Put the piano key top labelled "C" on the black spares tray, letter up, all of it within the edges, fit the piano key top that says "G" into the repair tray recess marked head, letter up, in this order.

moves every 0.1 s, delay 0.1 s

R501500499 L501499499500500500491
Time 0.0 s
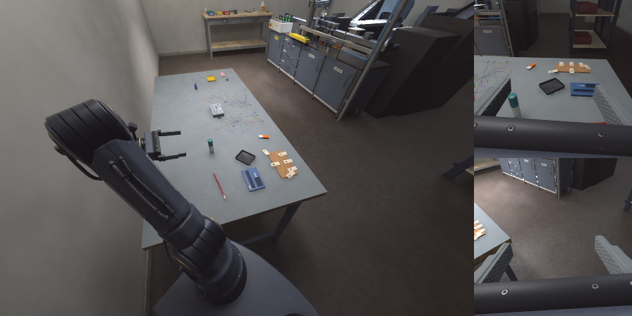C548 R624590244540534585591498458110e530538185 L450607368591518536535510407110e438544306

L507503500
L516508502499499502482
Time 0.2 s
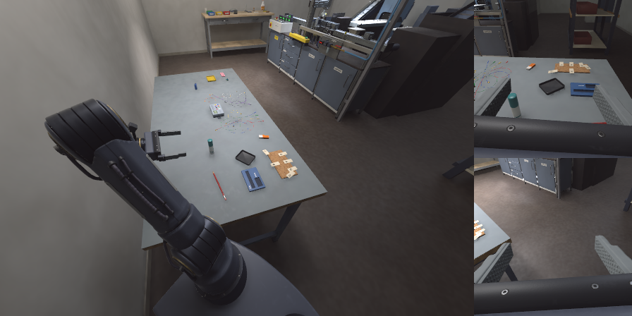C548 R624590244540534585591498458110e530538185 L450607368591518536535510407110e438544306

L529514504498497503500
R501500500 L540520505497496504492
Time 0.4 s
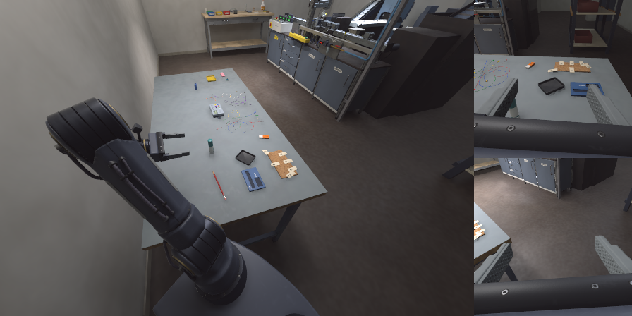C548 R624590244540534585591498458110e530538185 L454610369591520537536510407092e439544306

L548524506497496505500
L549525506497496505491
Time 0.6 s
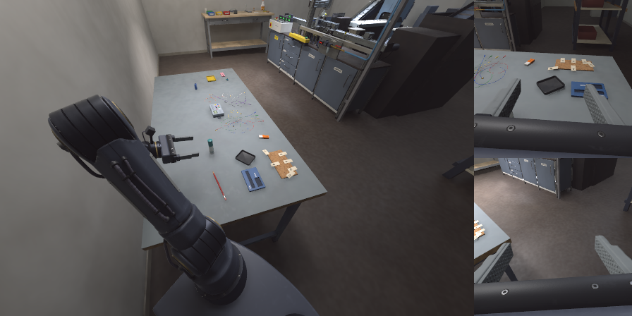C548 R624590244540534585591498458110e530538185 L464614370589523539539509408084e442542306

L550524505497495505500
L550524503496495505491
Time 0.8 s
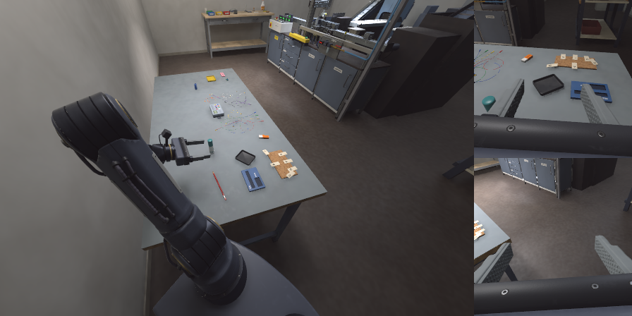C548 R624590244540534585591498458110e530538185 L474620371587527542541508409075e444541306

L551523502496495505500
L550521502497495505491
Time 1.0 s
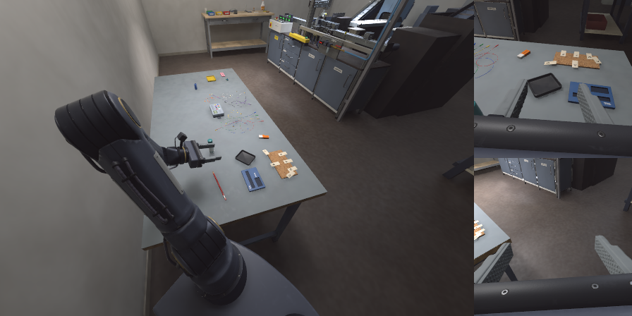C548 R624590244540534585591498458110e530538185 L485625372584531544544507410066e446540306

L551520501497495506500
L551520499496495506492
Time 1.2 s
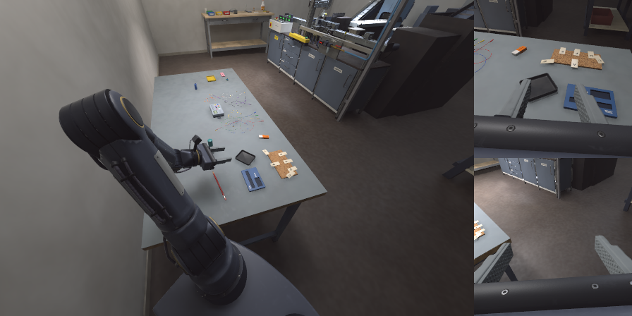C548 R624590244540534585591498458110e530538185 L496630372581535546547507412057e446541307

L551518498496495505500
L552517497497495505491
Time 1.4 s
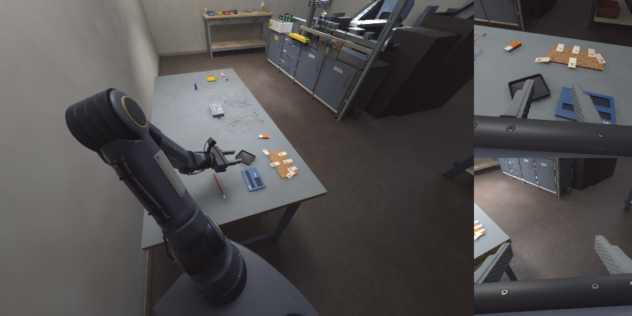C548 R624590244540534585591498458110e530538185 L506634372578540548550506413049e447541309

L551515495497496505500
L549513494496496505500
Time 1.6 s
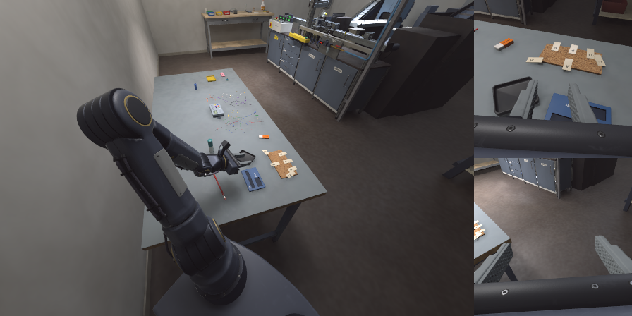C548 R624590244540534585591498458110e530538185 L520638371575544550553506415040e448544316

L545511493497496504491
L538509493497496504500
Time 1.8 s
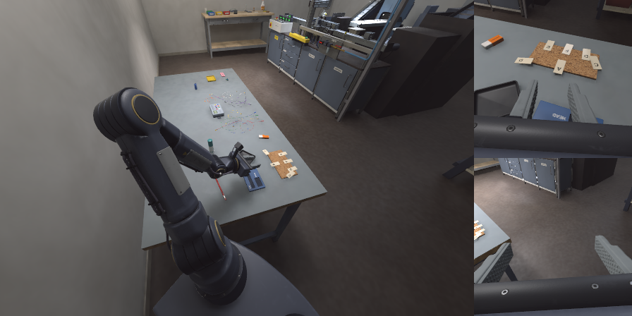C548 R624590244540534585591498458110e530538185 L528640370572547550554506416033e449545318

L533508494498496504500
L530507494498497503500e532499513
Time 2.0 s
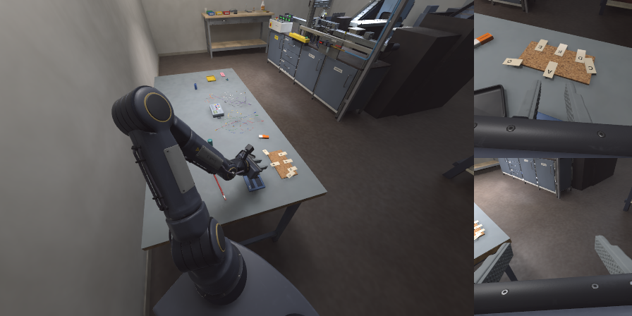C548 R624590244540534585591498458110e530538185 L535642368570550551556506418031e454546323

L524505494498498502500e539493504
L519503495498498502500e544488494
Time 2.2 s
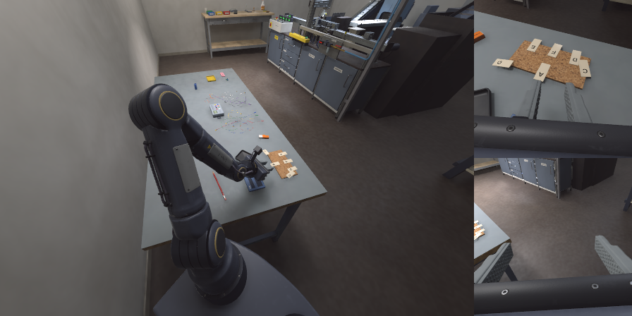C548 R624590244540534585591498458110e530538185 L542644367567553552558505419031e465546326

L516502496499498502500e547487488
L516502496499498501500e547489485
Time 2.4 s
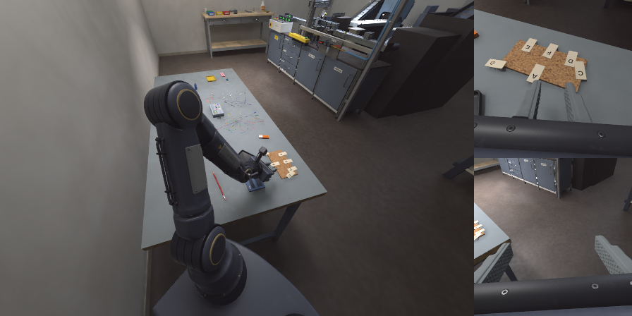C548 R624590244540534585591498458110e530538185 L545645366566554552559505419031e470544326

L516501496499498501500e546490482
L517501496499499502500e546492480
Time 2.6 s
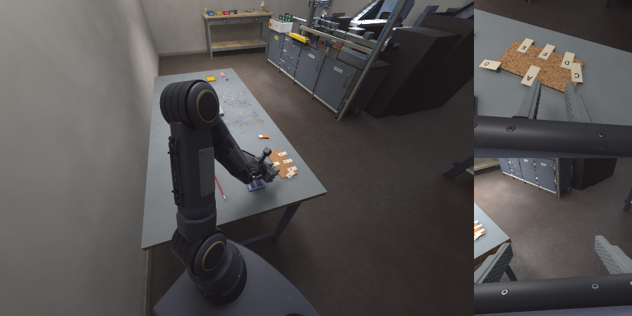C548 R624590244540534585591498458110e530538185 L549645365565555552560505420031e484541321

L520502495499498502500e552494474
L524504493499498503500e559498466
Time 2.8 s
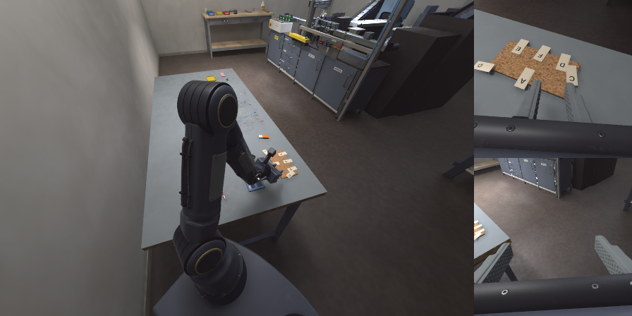C548 R624590244540534585591498458110e530538185 L552646365564557552560505420031e489540318

L526503493499498503500e557502462
L521501494499498502500e543503467
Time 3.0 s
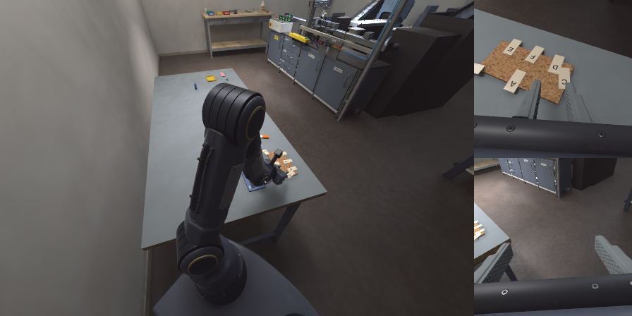C548 R624590244540534585591498458110e530538185 L558647363562558553561506421031e501539312

L515501496500498501500e529504476
L507501498e515503487
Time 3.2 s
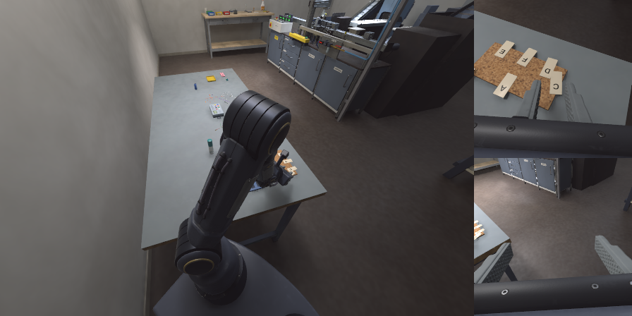C548 R623590244540534585591498458110e529538185 L562647362560560553563506422031e510540305

L502500499e505501496
L500499500500500500500e501499499
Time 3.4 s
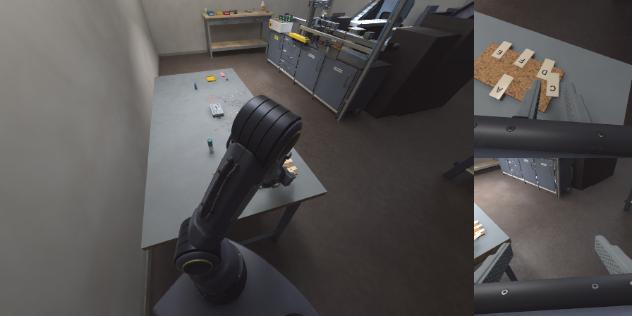C548 R623590244540534585591498458110e529538185 L563647362560560554563506423031e514541301

hold
hold
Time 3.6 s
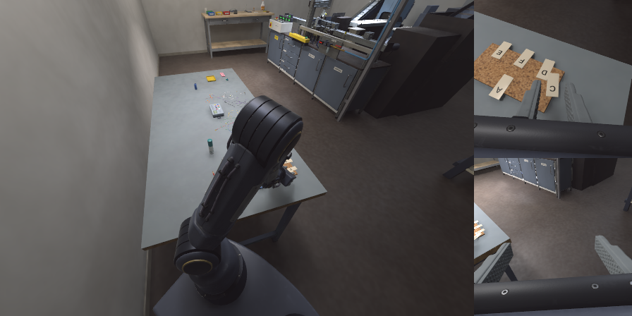C548 R624590244540534585591498458110e530538185 L563647362560560554563506423031e515541301

hold
hold
L498500499
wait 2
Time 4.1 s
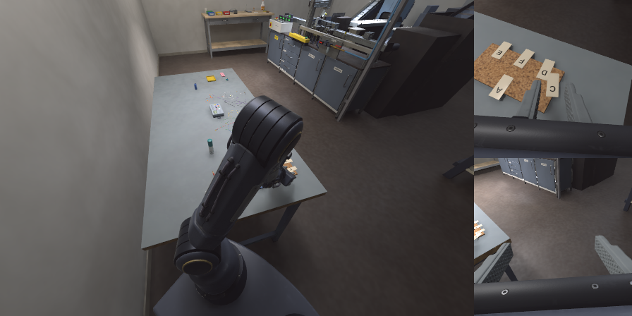C548 R624590244540534585591498458110e530538185 L563647362560560554563506423031e515541301

L500500500
L503505503e510505500
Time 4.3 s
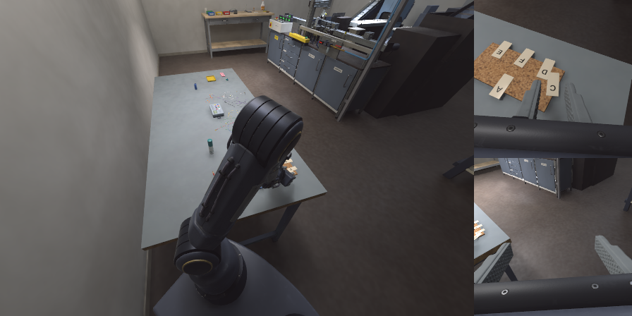C548 R624590244540534585591498458110e530538185 L563647362560560554563506423031e515541301

L507511506e521511500
L510515508e528516500
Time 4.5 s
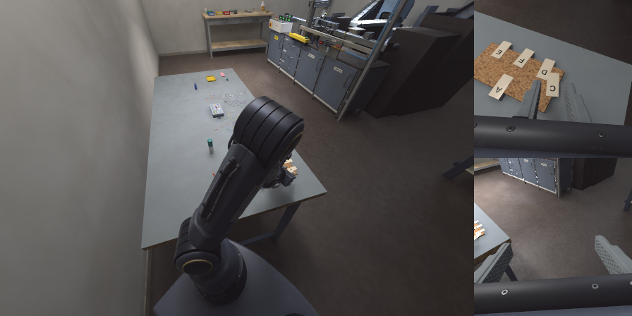C548 R624590244540534585591498458110e530538185 L564649363560560554563506423031e519543301

L510516509e529518500
L507513507e523516500
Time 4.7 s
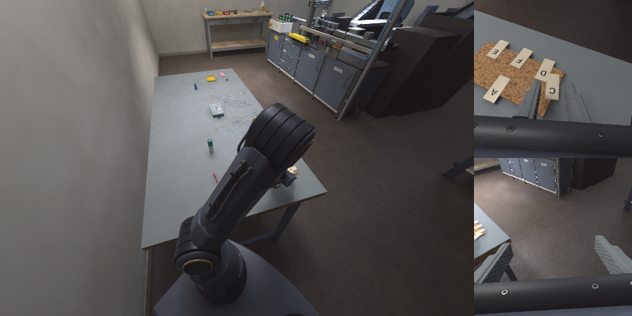C548 R623590244540534585591498458110e530538185 L566652365560560554563506423031e525547301

L505510505e517513499
L503508503e513510498
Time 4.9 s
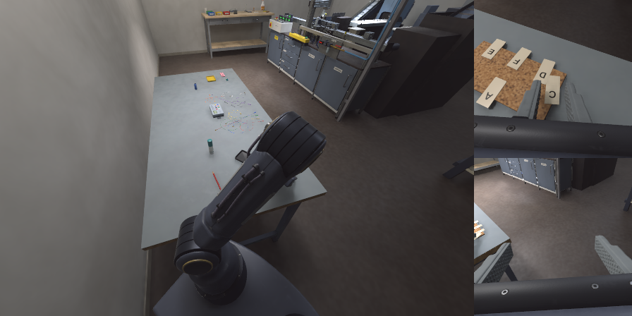C548 R623590244540534585591499458110e530538185 L568655366560560553563506423031e529550301

L502507502500500500497e511509498
L500506500500501500496e509508499
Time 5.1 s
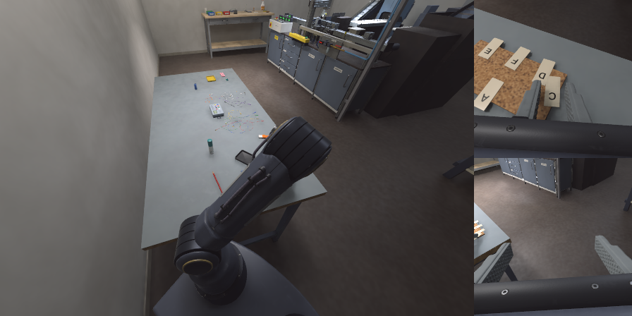C548 R623590244540534585591499458110e530538185 L569657367560560554563506423031e530551301

L500506500e507506500
L499504500500500500500e504504501
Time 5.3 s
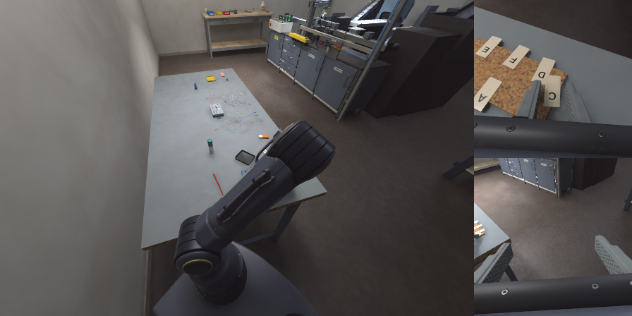C548 R623590244540534585591498458110e529538185 L569658367560560553562506422031e533554301

hold
L499500499500500500497
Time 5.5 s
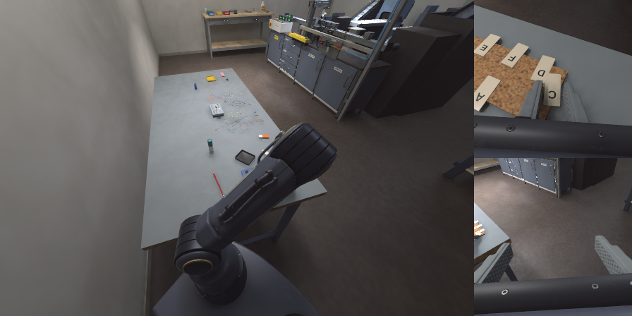C548 R623590244540534585591498458110e529538185 L569659367560560553563506422027e533554301

hold
L499500499500500500497
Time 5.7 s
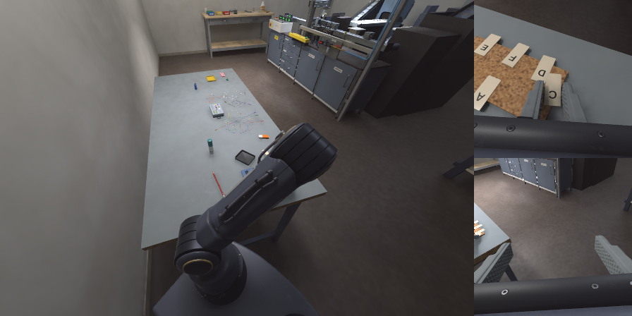C548 R624590244540534585591498458110e529538185 L569659367560560553563506422024e533554301

hold
L500500499500500500497
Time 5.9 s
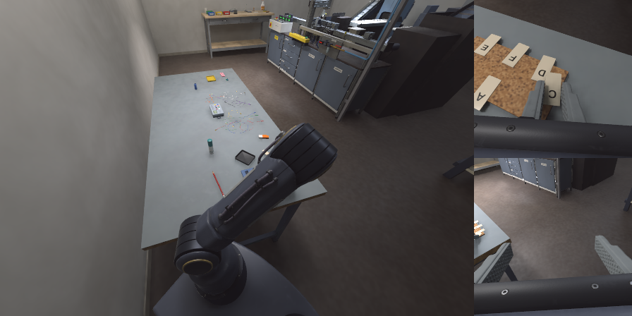C548 R624590244540534585591498458110e530538185 L569659367560560553563507422022e533554301

hold
hold
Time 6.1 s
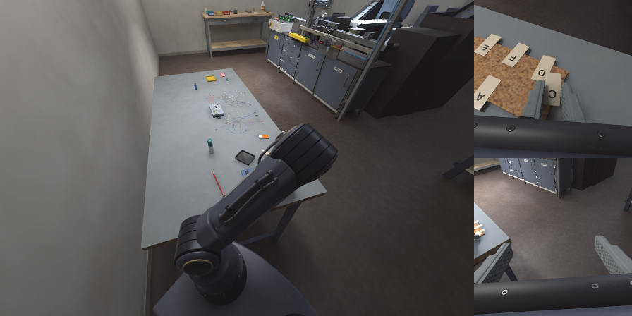C548 R624590244540534585591498458110e530538185 L569659367560560554563507422021e533554301

L499500500499500500496
L499500500499500500509
